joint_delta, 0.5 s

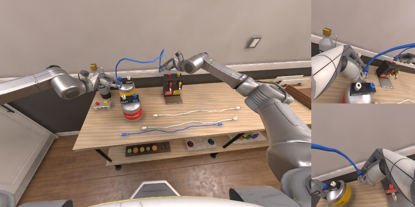R joints 60 49 -48 81 -114 35 -103, 787 -78 306, 22 81 -54, 97 -26 0, 5, tips 16 33 134, 17 61 136, 7 48 67, -11 47 60. L joints 53 79 -54 112 -118 24 -84, 633 183 302, 21 -81 -55, -97 -26 0, 6, tips 16 -33 135, 17 -61 135, 7 -49 68, -11 -47 60. Torso joints 785. Base. Camera 135 -5 663, 68 -4 -73, -5 -100 0

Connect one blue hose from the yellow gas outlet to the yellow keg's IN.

R499502501502501500500495t505521494i503481492m500501499r500500500 L500499502503497503503494t501479493i503518492m500500500r500500500 B528635528
